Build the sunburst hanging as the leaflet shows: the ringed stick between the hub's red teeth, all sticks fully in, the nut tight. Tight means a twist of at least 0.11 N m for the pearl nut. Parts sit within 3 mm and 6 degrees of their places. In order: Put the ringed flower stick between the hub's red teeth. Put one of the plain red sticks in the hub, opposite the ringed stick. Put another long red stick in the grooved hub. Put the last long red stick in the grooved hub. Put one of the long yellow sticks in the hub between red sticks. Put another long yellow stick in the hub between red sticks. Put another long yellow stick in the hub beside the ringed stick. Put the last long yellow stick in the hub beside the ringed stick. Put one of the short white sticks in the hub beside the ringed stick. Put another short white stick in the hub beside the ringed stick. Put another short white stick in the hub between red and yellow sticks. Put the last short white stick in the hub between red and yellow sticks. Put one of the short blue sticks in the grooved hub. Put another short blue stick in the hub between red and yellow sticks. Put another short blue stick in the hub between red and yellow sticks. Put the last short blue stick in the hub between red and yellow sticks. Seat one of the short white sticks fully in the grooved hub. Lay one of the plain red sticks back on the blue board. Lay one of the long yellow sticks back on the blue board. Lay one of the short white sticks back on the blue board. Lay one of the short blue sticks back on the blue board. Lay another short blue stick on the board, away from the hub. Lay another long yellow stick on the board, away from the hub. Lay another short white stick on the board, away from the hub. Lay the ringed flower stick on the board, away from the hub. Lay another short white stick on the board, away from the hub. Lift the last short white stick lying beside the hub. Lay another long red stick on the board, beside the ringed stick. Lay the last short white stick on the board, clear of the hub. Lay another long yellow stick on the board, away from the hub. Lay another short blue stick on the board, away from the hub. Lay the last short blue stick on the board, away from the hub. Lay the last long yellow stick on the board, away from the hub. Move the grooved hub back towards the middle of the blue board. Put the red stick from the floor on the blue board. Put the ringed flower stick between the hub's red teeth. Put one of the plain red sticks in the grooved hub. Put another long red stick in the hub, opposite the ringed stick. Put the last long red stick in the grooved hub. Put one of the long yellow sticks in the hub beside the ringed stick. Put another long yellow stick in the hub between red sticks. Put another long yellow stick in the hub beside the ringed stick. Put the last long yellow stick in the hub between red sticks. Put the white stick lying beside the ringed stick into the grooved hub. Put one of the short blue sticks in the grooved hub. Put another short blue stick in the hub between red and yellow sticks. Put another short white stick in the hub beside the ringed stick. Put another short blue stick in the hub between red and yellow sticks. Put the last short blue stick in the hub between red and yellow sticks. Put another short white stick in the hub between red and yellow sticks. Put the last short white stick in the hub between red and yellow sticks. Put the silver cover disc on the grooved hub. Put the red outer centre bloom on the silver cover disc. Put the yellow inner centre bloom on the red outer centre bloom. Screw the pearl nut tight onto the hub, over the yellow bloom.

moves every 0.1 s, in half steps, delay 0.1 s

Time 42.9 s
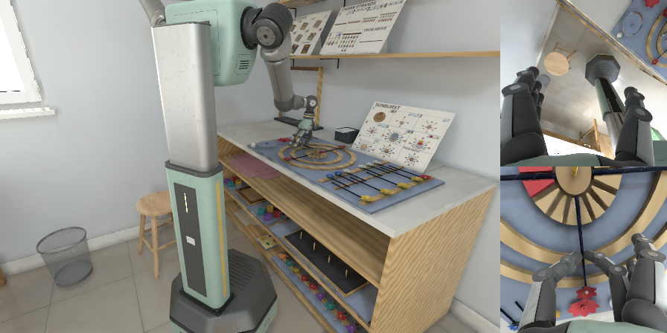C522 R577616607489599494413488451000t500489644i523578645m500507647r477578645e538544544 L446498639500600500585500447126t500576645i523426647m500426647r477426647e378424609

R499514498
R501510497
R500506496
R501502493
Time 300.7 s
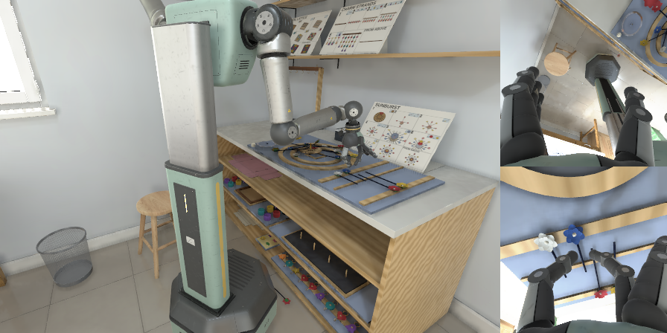C522 R613608522514599499597486519017t500482645i523602630m500516647r477603629e534562476 L447498639500600500584500446126t500576645i523426647m500426647r477426647e378424610

R495498556503582501500
R495498561501588502500
R495498561503590501500e564482533
R494498559503592501500e543488545
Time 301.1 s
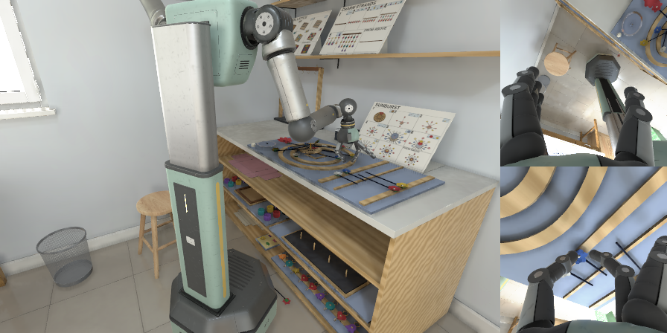C522 R612608533512599492593486465017t500482645i523602630m500516647r477603629e551557479 L447498639500600500584500446126t500576645i523426647m500426647r477426647e378424610

R493498560503592501500e535490552
R493498562502590499500e529492557
R495498561502590499500e520492562
R494498559502590499500e515492564
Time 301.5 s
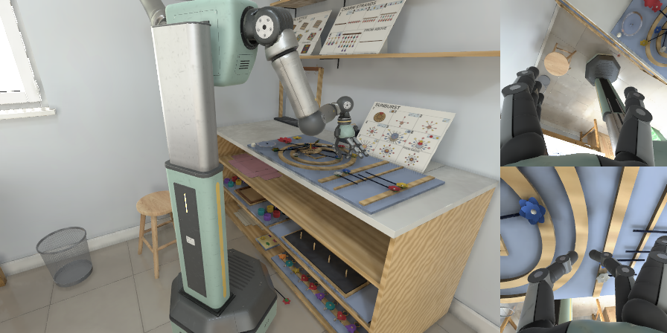C522 R611608546505599488548487413017t500482645i523602630m500516647r477603629e558555490 L447498639500600500584500446126t500576645i523426647m500426647r477426647e378424609

R494498559502590499500e509492565
R494498559501592497500e506490569
R492498558501588497500e501490567
R493502553501580497500e495490565
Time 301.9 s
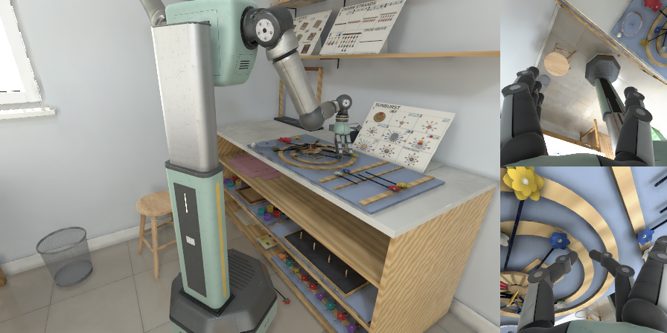C522 R610608560497599488482488402017t500482645i523602630m500516647r477603629e560553504 L447498639500600500584500446126t500576645i523426647m500426647r477426647e378424609

R495510547502572499500e489492562
R496514536500558500500e488492556
R496514527500546500500
R499514516501530497500
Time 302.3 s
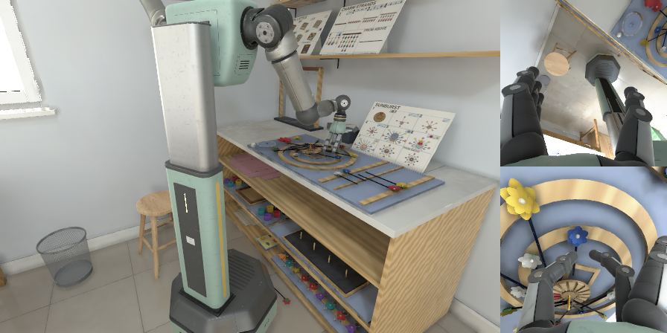C522 R609610569492599491437488423017t500482645i523602630m500516647r477603629e558551516 L447498639500600500584500446126t500576645i523426647m500426647r477426647e378424609

R497516508499516498500
R499510503500506500500
R499502498
hold
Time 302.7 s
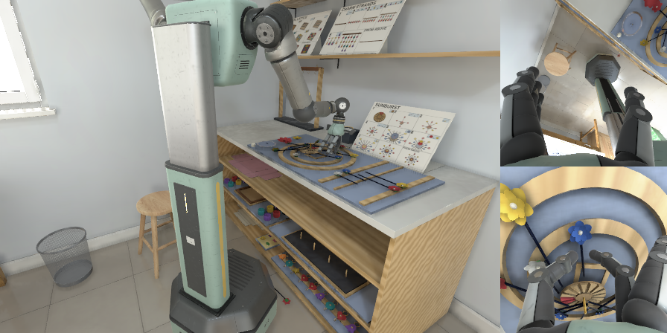C522 R609613572491599492429488431017t500482645i523602630m500516647r477603629e556551519 L447498639500600500584500446126t500576645i523426647m500426647r477426647e378424609

hold
hold
hold
hold
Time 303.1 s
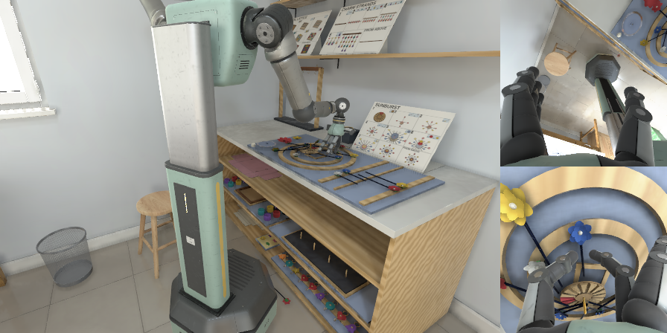C522 R608613572492599492429488431017t500482645i523602630m500516647r477603629e556551519 L447498639500600500584500446126t500576645i523426647m500426647r477426647e378424609

hold
hold
hold
hold
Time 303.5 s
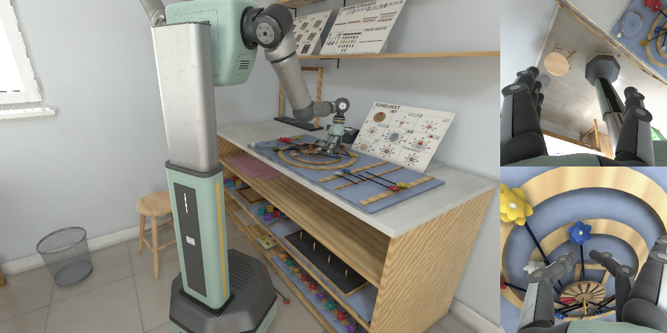C522 R608613572492599492429488431017t500482645i523602630m500516647r477603629e556551519 L447498639500600500584500446126t500576645i523426647m500426647r477426647e378424609

hold
hold
hold
hold
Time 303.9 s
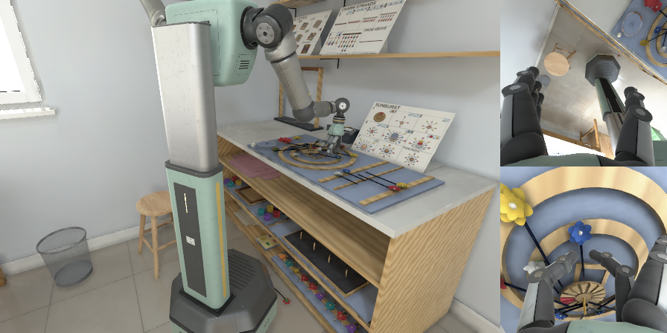C522 R608613572492599492429488431017t500482645i523602630m500516647r477603629e556551519 L447498639500600500584500446126t500576645i523426647m500426647r477426647e378424609

hold
hold
hold
hold
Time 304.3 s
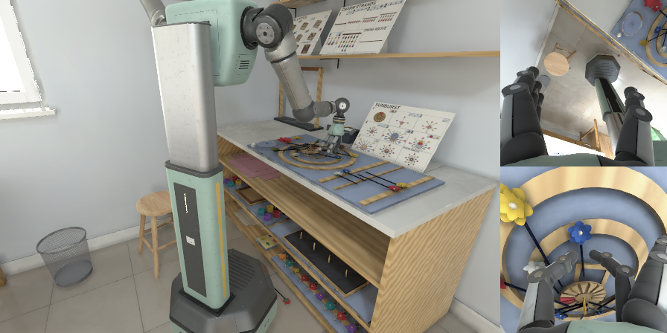C522 R608613572492599492429488431017t500482645i523602630m500516647r477603629e556551519 L447498639500600500584500446126t500576645i523426647m500426647r477426647e378424609

hold
R498512501t500501500m500498500
R499524503500502500500t500505500m500494500
R499526503
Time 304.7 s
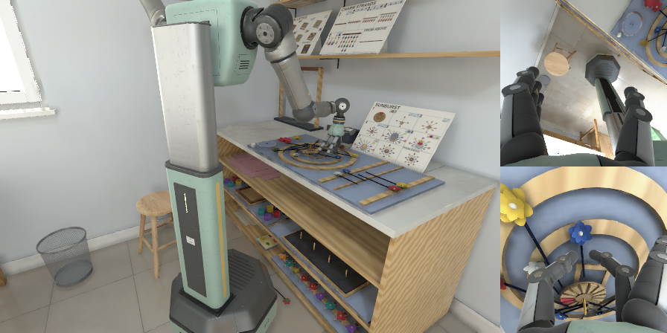C522 R608616572491599492428488431014t500483645i523602630m500515647r477603629e554551522 L447498639500600500584500446126t500576645i523426647m500426647r477426647e378424609

R498520501t500505500m500494499
R497510499t500505500m500494499
R499502498t500505500m500494500
Rt500505500
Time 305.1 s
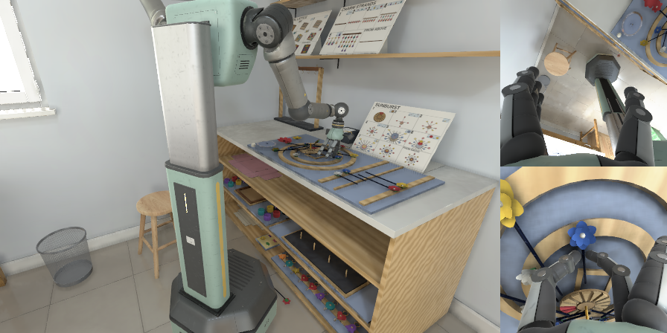C522 R608619573491599492428488431003t500488645i523602630m500509647r477603629e552550524 L446498639500600500584500446126t500576645i523426647m500426647r477426647e378424609

Rt500501499m500497498
Rt500504498i500498501m500492496r500498502
Rt500505497i500494505m500490495r500494505
Rt500506497i500492507m500491496
